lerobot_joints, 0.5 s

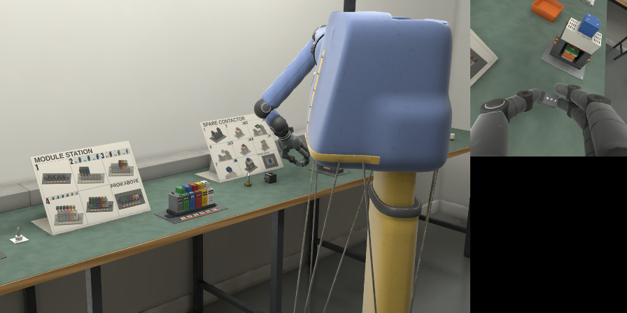R joints 52 97 -100 117 -84 -35 -36, 139 -808 85, -43 -49 -76, -87 44 22, 27, tips 0 -27 176, 15 19 177, -15 26 178. Torso joints 889. Base. Camera 332 2079 853, 4 -97 -25, -100 -4 1
{"j1.pos": 51.6, "j2.pos": 96.5, "j3.pos": -100.5, "j4.pos": 117.5, "j5.pos": -84.0, "j6.pos": -35.2, "j7.pos": -35.7, "grip.pos": 18, "thumb_x.pos": 0.0, "thumb_y.pos": -26.9, "thumb_z.pos": 176.5, "index_x.pos": 15.2, "index_y.pos": 19.4, "index_z.pos": 176.9, "middle_x.pos": -15.2, "middle_y.pos": 25.5, "middle_z.pos": 178.5, "t1.pos": 889.3, "forward.pos": 0.0, "left.pos": 0.0, "turn_left.pos": 0.0}

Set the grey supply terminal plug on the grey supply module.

{"j1.pos": 49.8, "j2.pos": 100.9, "j3.pos": -96.2, "j4.pos": 122.3, "j5.pos": -80.4, "j6.pos": -37.9, "j7.pos": -33.0, "grip.pos": 3, "thumb_x.pos": 0.0, "thumb_y.pos": -5.4, "thumb_z.pos": 169.2, "index_x.pos": 15.2, "index_y.pos": 8.4, "index_z.pos": 172.6, "middle_x.pos": -15.2, "middle_y.pos": 5.8, "middle_z.pos": 171.4, "t1.pos": 891.4, "forward.pos": 0.0, "left.pos": 0.0, "turn_left.pos": 0.0}
